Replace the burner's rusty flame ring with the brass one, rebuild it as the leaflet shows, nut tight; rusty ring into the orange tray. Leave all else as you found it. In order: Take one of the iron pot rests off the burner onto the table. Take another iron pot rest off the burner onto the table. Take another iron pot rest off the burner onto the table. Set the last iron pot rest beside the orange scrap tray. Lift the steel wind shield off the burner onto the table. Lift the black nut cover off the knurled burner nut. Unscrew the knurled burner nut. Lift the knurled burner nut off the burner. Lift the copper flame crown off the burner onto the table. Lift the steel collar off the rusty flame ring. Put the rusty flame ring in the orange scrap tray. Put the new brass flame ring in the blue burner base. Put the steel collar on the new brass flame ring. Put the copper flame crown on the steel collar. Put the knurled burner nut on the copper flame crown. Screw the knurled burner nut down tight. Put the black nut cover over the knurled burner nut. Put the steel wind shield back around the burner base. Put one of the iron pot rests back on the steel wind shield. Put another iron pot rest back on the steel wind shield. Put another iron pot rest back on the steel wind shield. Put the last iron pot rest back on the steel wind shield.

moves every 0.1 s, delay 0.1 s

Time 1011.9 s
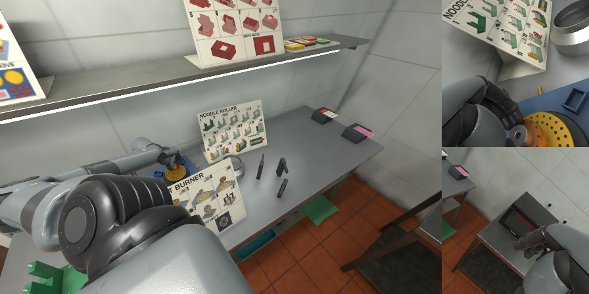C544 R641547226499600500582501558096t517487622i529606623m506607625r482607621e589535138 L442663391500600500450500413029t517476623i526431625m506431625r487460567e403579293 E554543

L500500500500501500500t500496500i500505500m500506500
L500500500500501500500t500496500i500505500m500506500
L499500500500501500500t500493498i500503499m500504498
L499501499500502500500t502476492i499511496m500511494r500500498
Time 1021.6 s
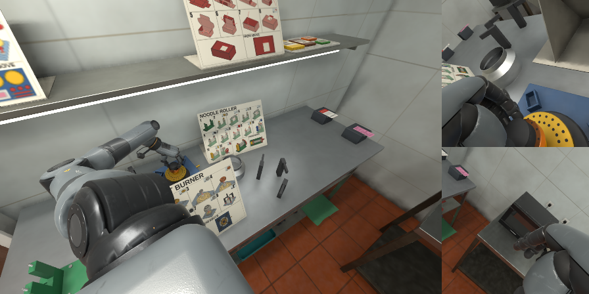C544 R641547226499600500582501558096t517487622i529606623m506607625r482607621e589535138 L442664391500600500401500487034t517480624i526429625m506429625r486457556e413584309 E554543

L500490500t500502500i500498500m500498500
L501480500t500502500i500498500m500498500
L505473500t500505500i501494500m500494500r500501502
L511473501500501500500t500509500i501490500m500489500r500501505
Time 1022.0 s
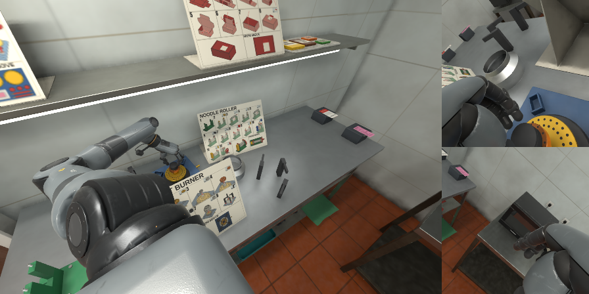C544 R641547226499600500582501558096t517487622i529606623m506607625r482607621e589535138 L443656391500600500401500487040t517482624i526426625m506426625r486458556e410580307 E554543

L526485503500503500500t500513500i501485500m500485500r500502507e500492507
L541498506500504499500t500516500i502483500m500483500r500502506e507499513
L549505509499505499500t500518500i501484500m500482500r500501505e514505518
L552507509500505499500t500518499i501486500m500482500r500500504e517507521
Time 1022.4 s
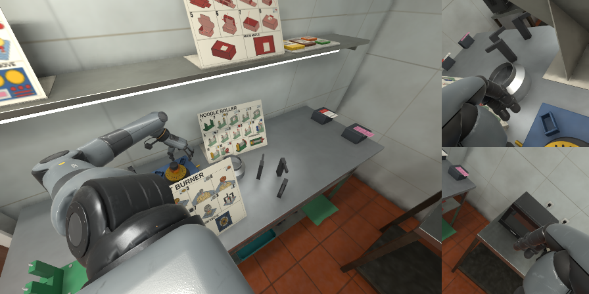C544 R641547226499600500582501558096t517487622i529606623m506607625r482607621e589535139 L458653393500600500400500493077t517500624i528407625m506407625r487460564e413579313 E554543

L552508509500505499500t500513498i501490500m500486500
L551507507500505500500i501492498m500492499
L551507507501504499500
L552507508501504499500
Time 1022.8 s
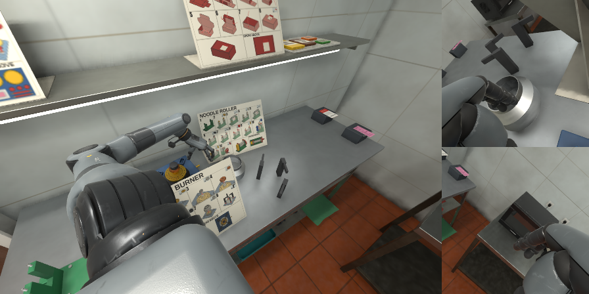C544 R641547226499600500582501558096t517487622i529606623m506607625r482607621e589535138 L485657397501600500400501501096t517512622i529398625m506393624r487460567e423583322 E554543

L552508508500505499500
L551508509500505499500
L550508508500505499500
L547507507501504499500
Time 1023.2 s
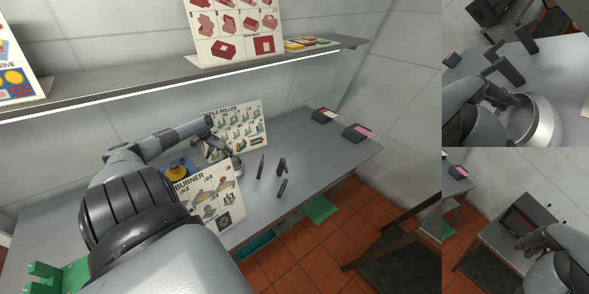C544 R641547226499600500582501558096t517487622i529606623m506607625r482607621e589535138 L505660399502600499400502508096t517513622i529398625m506393624r487460567e438589330 E554543

L537505505501503499500
L524503503
L511501501500501500500
L503500500
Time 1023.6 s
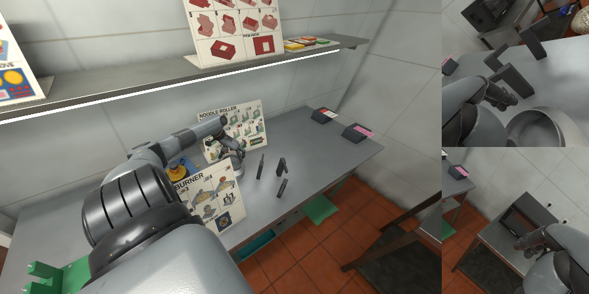C544 R641547226499600500582501558096t517487622i529606623m506607625r482607621e589535138 L516662401502600499401502512096t517513622i529398625m506393624r487460567e447592334 E554543

hold
hold
hold
Lt500503499i501492497m500498500r500500501
Lt500511495i502483492m500492496r500498515
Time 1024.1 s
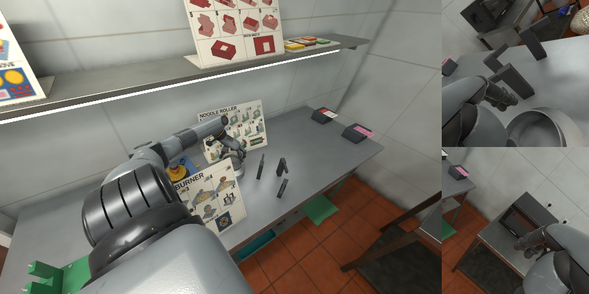C544 R641547226499600500582501558096t517487622i529606623m506607625r482607621e589535138 L517662401502600499401503512096t517513622i529398625m506393624r487460567e448592334 E554543

Lt500519489i503477486m500483489r499474541
Lt500520487i502478485m500482487r495438546
Lt500514489i502485488r493413521
Lt500508493i501493492m500490492
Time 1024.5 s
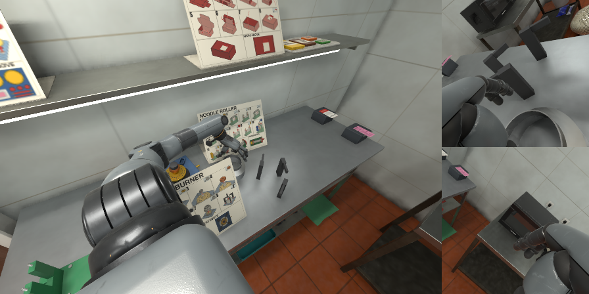C544 R641547226499600500582501558096t517487622i529606623m506607625r482607621e589535138 L517662401503600499401503512096t517533610i531373610m506374612r483406616e448592334 E554543

hold
Lr499489494
L500501500t500497501i500504503m500504503r500501502
L499506500t500495503i499504504m500506504
